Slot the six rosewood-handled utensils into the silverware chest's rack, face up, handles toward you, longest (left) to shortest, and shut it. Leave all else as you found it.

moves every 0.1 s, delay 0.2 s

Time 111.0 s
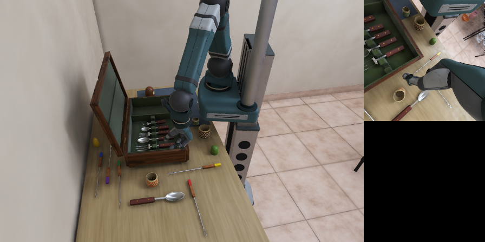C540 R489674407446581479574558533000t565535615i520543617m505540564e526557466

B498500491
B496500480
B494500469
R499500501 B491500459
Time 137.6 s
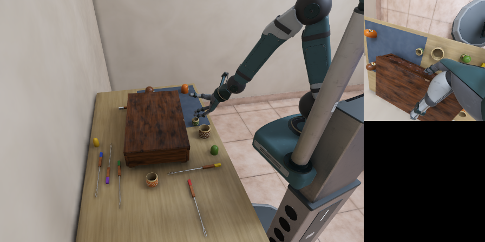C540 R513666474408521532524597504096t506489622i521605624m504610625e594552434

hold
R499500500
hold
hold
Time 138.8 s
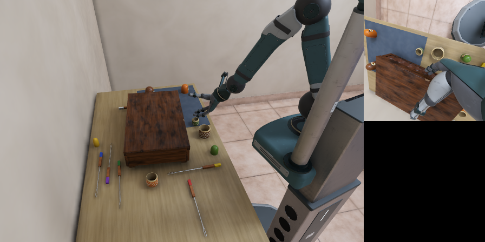C540 R513666474408521532524597504096t506490622i521609623m504610625e594552434

done
